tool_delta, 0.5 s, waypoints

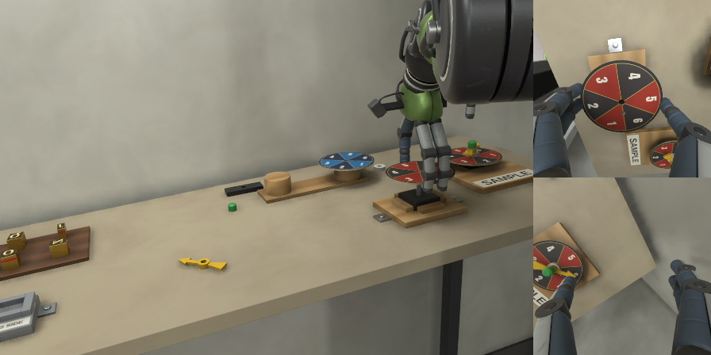R 405 228 1013, -7 98 21, 12 -20 97, 126, tips 0 -75 146, 12 74 147, -12 74 147. L 228 280 732, 0 100 0, -11 0 99, 103, tips 0 60 146, 12 -60 147, -12 -60 147. Camera 352, -3 35 94, 100 9 0

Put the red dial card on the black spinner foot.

R500500500 L502498507499500501485t500492502i500507501m500508501
